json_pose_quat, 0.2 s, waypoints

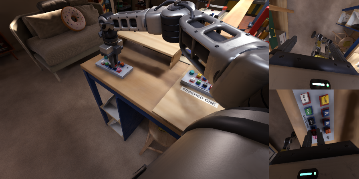R 593 -246 56, 0 0 -100, 35 -94 0, 17. L 290 341 315, 0 0 -100, 30 -96 0, 110. Base. Head -34 49. Camera 105 -44 435, 55 -37 -75, -56 -83 0
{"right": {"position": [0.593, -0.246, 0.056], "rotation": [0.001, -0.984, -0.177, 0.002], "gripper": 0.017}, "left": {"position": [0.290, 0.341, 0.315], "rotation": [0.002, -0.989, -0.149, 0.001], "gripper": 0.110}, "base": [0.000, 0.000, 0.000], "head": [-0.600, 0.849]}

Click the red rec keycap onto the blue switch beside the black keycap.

{"right": {"position": [0.596, -0.246, 0.054], "rotation": [-0.002, -0.983, -0.182, 0.001], "gripper": 0.008}}
